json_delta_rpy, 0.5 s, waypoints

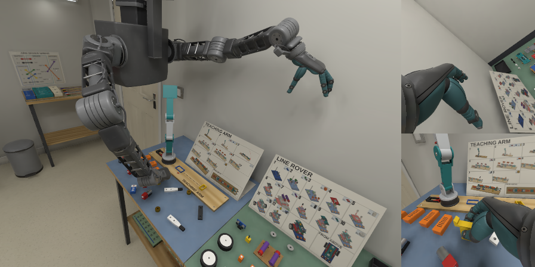R 249 -149 899, -55 23 -80, 36 93 3, 13, tips 16 32 124, 24 61 126, 6 61 125, -10 42 56. L 790 54 1452, 14 25 -96, -99 2 -14, 96, tips 15 12 123, 21 -106 124, 4 -106 125, -13 -107 122. Base. Camera 771 -719 1591, -40 78 -47, 86 50 10

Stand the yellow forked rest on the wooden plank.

{"right": {"position": {"x": -1.2, "y": -0.1, "z": 0.5}, "rotation": {"roll": -2.3, "pitch": -5.4, "yaw": 0.1}, "grip": 0.32, "thumb": {"thumb_x": -1.2, "thumb_y": -7.8, "thumb_z": 0.0}, "index": {"index_x": 0.0, "index_y": 9.3, "index_z": 0.0}, "middle": {"middle_x": -0.1, "middle_y": 9.3, "middle_z": -0.1}, "ring": {"ring_x": 0.0, "ring_y": -1.9, "ring_z": 7.6}}, "left": {"position": {"x": -0.1, "y": 0.0, "z": 0.2}, "thumb": {"thumb_x": 0.0, "thumb_y": -0.1, "thumb_z": 0.0}, "index": {"index_x": 0.0, "index_y": 0.1, "index_z": 0.0}, "middle": {"middle_x": 0.0, "middle_y": 0.1, "middle_z": 0.0}}}
